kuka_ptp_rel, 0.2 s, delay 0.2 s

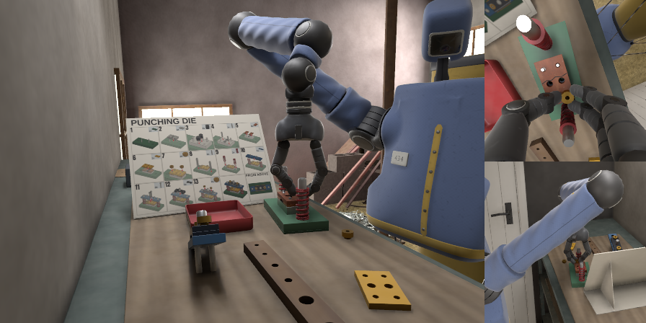R joints 132 23 -107 124 -68 32 50, 557 -4 91, 0 1 -100, -78 62 1, 11, tips 0 -17 175, 15 17 177, -15 16 177. Torso joints 457. Camera 1019 638 281, -43 -89 -15, -90 44 -3

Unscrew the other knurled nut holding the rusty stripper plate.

PTP_REL {A1 0.81, A2 -0.32, A3 -1.37, A4 0.02, A5 1.68, A6 0.25, A7 -19.37}
GRIP(0.2)
SET_thumb({thumb_x 0.0, thumb_y -1.6, thumb_z 0.8})
SET_index({index_x 0.0, index_y 0.8, index_z -0.1})
SET_middle({middle_x 0.0, middle_y 0.7, middle_z 0.4})
SET_torso({t1 2.2})
